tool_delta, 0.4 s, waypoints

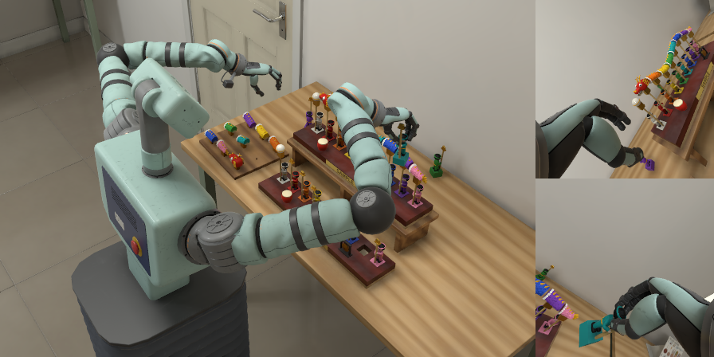R 306 972 1222, 35 94 3, 90 -34 28, 13, tips 13 25 104, 20 51 105, 5 50 105. L -14 1097 1615, 33 94 8, -91 34 -23, 39, tips 12 -14 104, 20 -65 105, 5 -65 105. Base. Camera 1381, -1 67 74, 100 2 0

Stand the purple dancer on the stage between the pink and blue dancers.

R501501500500500500487t500504499i499498499m500497499 L499500501500500500499t500500500i500500500m500500500 B480625416
